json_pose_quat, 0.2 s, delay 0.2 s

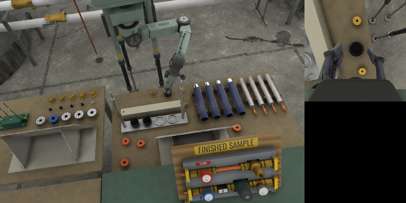R 475 176 769, -8 -33 -94, -97 23 0, 70. Base. Camera 1526 138 2007, -61 -5 -79, 10 99 -13
{"arm": {"position": [0.475, 0.176, 0.769], "rotation": [0.137, 0.611, -0.772, 0.108], "gripper": 0.070}, "base": [0.000, 0.000, 0.000]}

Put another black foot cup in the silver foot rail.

{"arm": {"position": [0.471, 0.179, 0.769], "rotation": [0.140, 0.598, -0.782, 0.107]}}
